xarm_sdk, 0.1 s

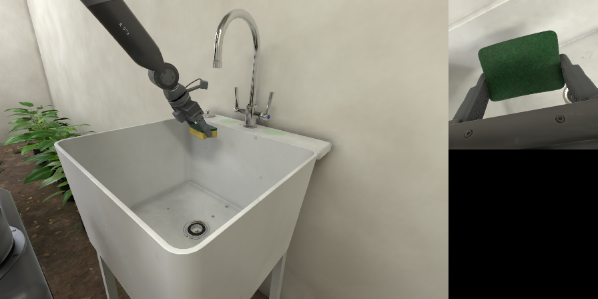R 641 145 305, 56 -10 -82, -17 -98 0, 86. Camera 139 -388 529, 71 59 -38, 65 -76 4
arm.set_servo_cartesian([641.0, 144.7, 304.7, -179.7, -34.9, -10.2])
arm.set_gripper_position(663)

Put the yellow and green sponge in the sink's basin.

arm.set_servo_cartesian([631.9, 144.5, 253.5, -179.7, -34.9, -10.2])
arm.set_gripper_position(657)
